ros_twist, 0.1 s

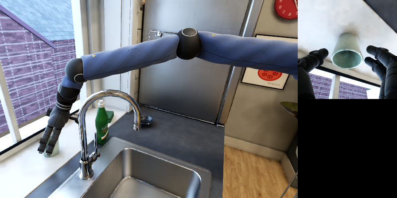R 1095 136 61, 32 20 -93, -52 86 1, 89, tips 0 -57 176, 15 54 178, -15 55 178. Camera 506 546 570, 32 -85 -41, -92 -39 8

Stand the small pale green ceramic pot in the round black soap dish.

twist: {linear: {x: 0.000, y: -0.001, z: 0.000}, angular: {x: 0.00, y: 0.00, z: 0.00}}
gripper: {position: 0.084}
thumb: {thumb_x: 0.000, thumb_y: 0.000, thumb_z: 0.000}
index: {index_x: 0.000, index_y: -0.019, index_z: 0.000}
middle: {middle_x: 0.000, middle_y: -0.015, middle_z: 0.000}
